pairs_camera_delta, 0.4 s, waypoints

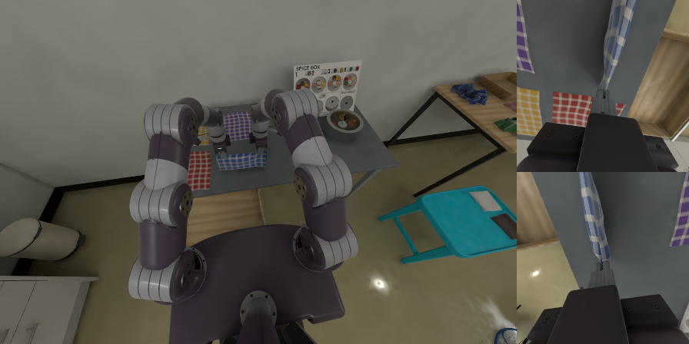R 6 -101 830, 0 52 85, -17 -84 51, 3. L -166 -79 818, 0 53 85, 17 83 -53, 3. Base. Head -10 58. Camera 1583, 0 -53 -85

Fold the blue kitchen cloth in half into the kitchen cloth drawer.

R: position x=-17 y=+30 z=-19 rotation rx=+0.1 ry=+0.0 rz=+0.0 grip=+3 | L: position x=-17 y=+29 z=-19 grip=+2 | base forward=+0 left=+0 turn_left=+0.0
